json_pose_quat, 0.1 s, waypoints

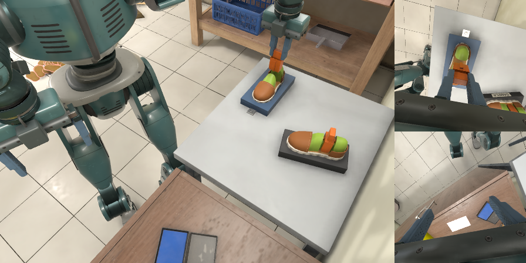R 318 -152 242, 0 0 -100, 0 100 0, 110. L 236 467 140, 1 -2 -100, 94 35 1, 25. Base. Camera 715 -63 675, -54 28 -79, 52 85 -5
{"right": {"position": [0.318, -0.152, 0.242], "rotation": [0.000, 0.000, 1.000, 0.000], "gripper": 0.110}, "left": {"position": [0.236, 0.467, 0.140], "rotation": [0.011, 0.568, 0.823, -0.003], "gripper": 0.025}, "base": [0.000, 0.000, 0.000]}

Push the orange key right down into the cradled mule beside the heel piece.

{"left": {"position": [0.237, 0.468, 0.108], "gripper": 0.000}, "base": [0.000, 0.000, -0.001]}
